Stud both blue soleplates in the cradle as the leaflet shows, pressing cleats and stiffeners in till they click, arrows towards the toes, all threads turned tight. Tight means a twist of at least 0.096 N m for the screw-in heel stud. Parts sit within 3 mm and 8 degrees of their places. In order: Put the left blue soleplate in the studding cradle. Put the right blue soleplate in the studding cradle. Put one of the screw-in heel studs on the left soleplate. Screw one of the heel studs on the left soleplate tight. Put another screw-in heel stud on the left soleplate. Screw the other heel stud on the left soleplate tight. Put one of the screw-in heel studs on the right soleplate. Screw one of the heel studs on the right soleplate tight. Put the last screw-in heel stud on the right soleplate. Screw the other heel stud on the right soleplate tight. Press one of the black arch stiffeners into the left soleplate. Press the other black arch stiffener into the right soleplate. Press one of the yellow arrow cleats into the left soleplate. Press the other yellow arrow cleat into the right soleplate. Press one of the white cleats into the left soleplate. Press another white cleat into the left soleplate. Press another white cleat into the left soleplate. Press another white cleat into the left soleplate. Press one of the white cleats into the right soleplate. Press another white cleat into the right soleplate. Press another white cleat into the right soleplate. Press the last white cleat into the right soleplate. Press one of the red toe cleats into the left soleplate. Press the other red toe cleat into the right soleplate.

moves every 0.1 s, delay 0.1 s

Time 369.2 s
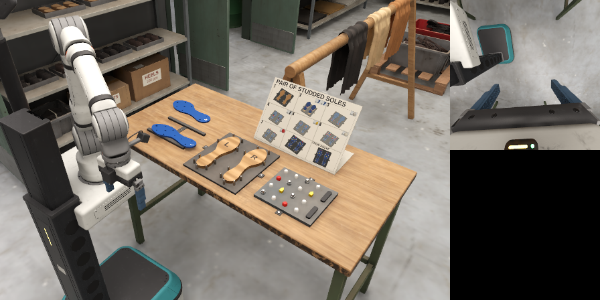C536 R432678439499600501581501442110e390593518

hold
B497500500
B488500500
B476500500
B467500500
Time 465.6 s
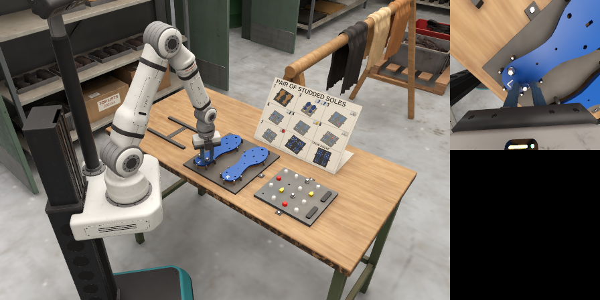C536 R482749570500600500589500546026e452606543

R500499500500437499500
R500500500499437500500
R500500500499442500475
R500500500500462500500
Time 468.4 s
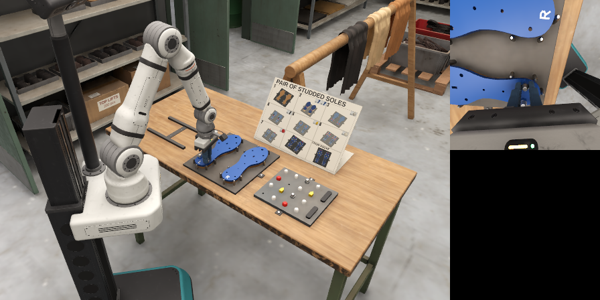C536 R482749570500600499440499420016e451606543

R500500500501563500500
R500500500501563500500
R500500500501563500500
R500500500501563500500
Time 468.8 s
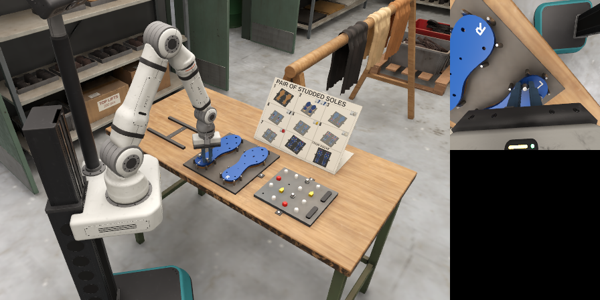C536 R482749570500600500400500495016e452606543

R500500500501559500510
R500500500500538500500
R500500500500516500500
hold
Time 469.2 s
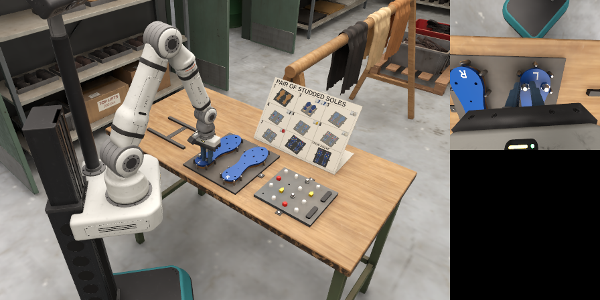C536 R482749570500600500418500558026e452606543

hold
hold
R500500500500476500500
R499500500500453499500
R499500500500440499500
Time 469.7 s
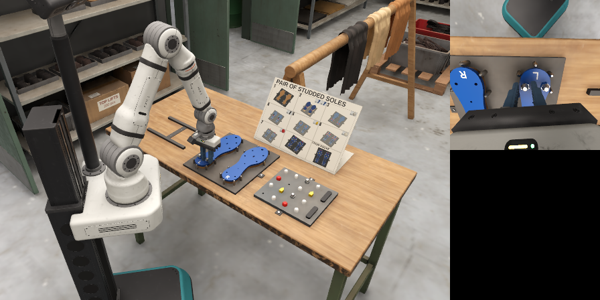C536 R482749570500600500409500540026e452606543

R500499500500440500500
R501499500499440500500
R500500500499440500500
R499500500500439500500
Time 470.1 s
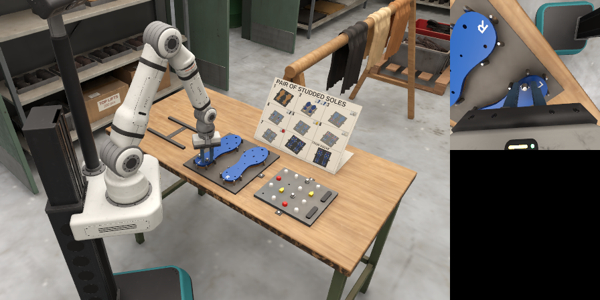C536 R482749570500600500409500460026e451606543

R500500500500440500500
R501500500500440500500
R500500500500440499500
R499500500500439499500
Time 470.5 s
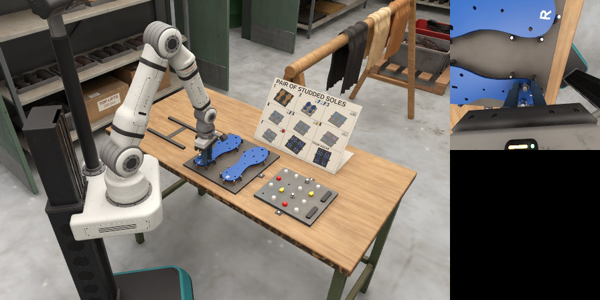C536 R482749570500600500469500405026e452606543

R499500500499439500500
R500500500499440500500
R501500500500440500500
R500499499500440500500
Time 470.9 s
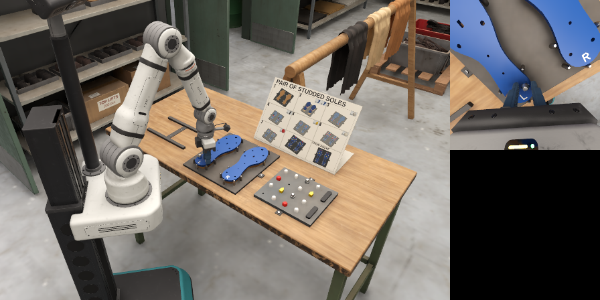C536 R482749570500600500550500413026e452606543

R500499500500439499500
R500500500499439499500
R500500500499440499500
R500500500499440500500
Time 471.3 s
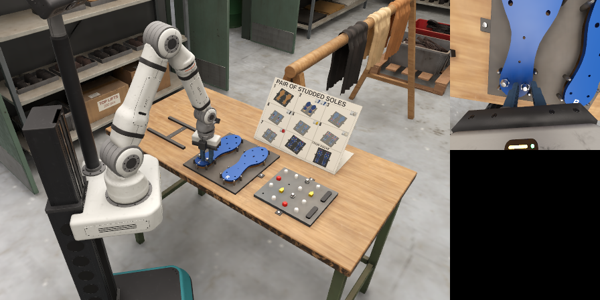C536 R482749570500600500598500479026e451606543

R500500500500443500475
R500500500500463500500
R500500500500485500500
hold
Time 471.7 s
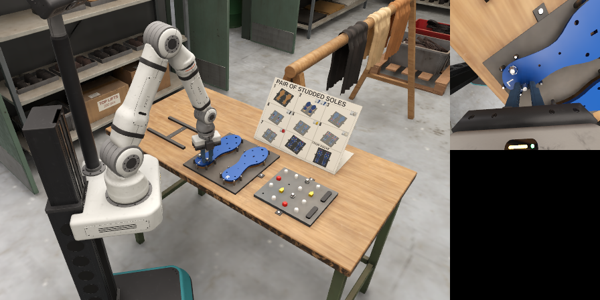C536 R482749570500600500592500540017e452606543

R500500500500504500500
R500500500500524500500
R500500500500547500500
R500500500500561500500
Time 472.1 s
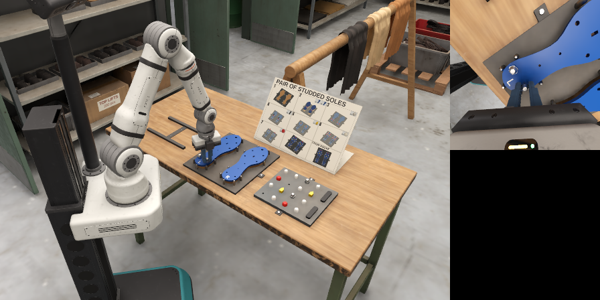C536 R482749570500600500597500522016e452606543

R500500500501564500500
R500500500501564500500
R500500500501563501500
R500500500501563501500
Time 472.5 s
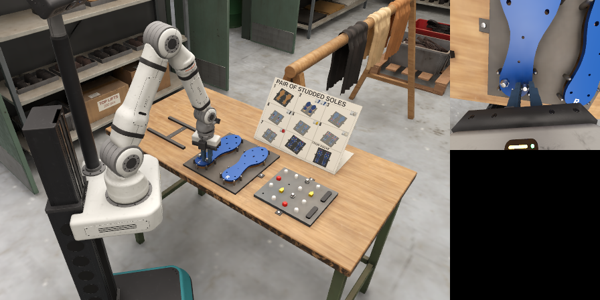C536 R482749570500600500586500448016e452606543

R500500500501564500500
R500500500500564500500
R500500500500564500500
R500500500501564500500
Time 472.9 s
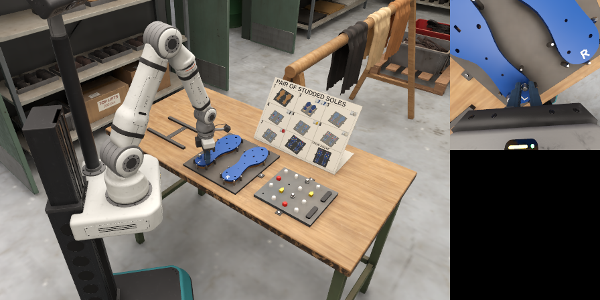C536 R482749570500600499504499400016e452606543

R500500500501564500500
R500500500501563500500
R500500500501562500500
R500500500501556500500
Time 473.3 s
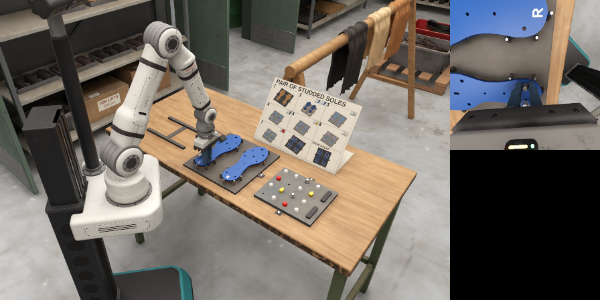C536 R482749570500600499425499433016e452606543

R500500500501547500500
R500500500501537500500
R500500500500529500500
R500500500500521500500
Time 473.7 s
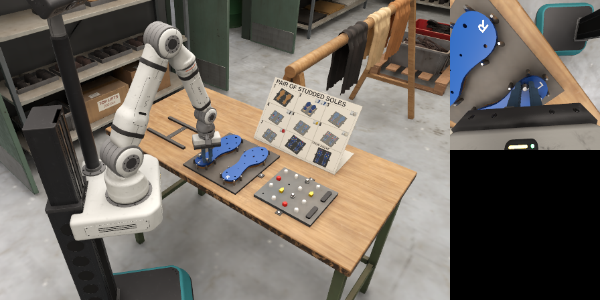C536 R482749570500600500401500489016e452606543

R500500500500515500500
R500500500500509500500
hold
hold
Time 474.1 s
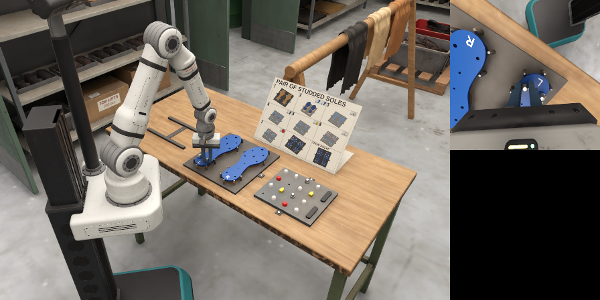C536 R482749570500600500400500506016e452606543

R500500500500501500510
hold
hold
hold
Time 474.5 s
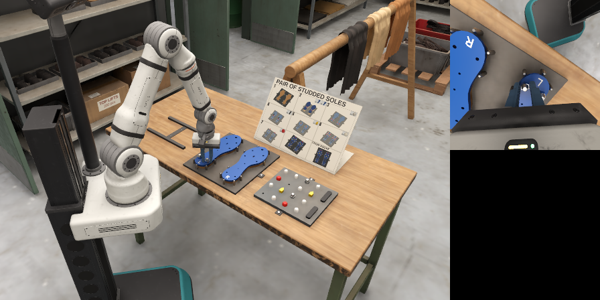C536 R482749570500600500400500507025e452606543

R500498500
R501491499
R503482498500498499503
R512476492500488499500
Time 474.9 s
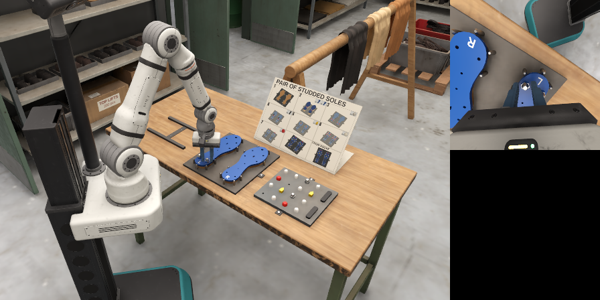C536 R482747570500600500400500507029e451606542

R524475485500476500500
R542483476500463500500
R555493469500454500500
R561500464499450500500
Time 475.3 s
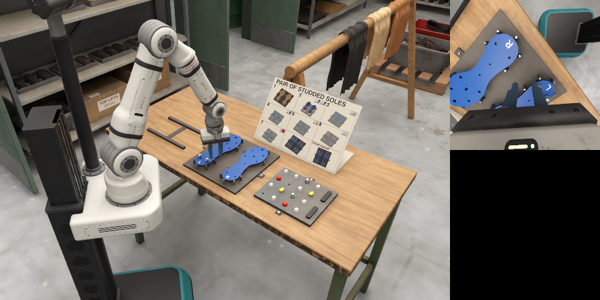C536 R496739561500600501408500462029e452603533

R563502463499449499500
R564502463499449499500
R564502462499448499500
R564502462499448499500
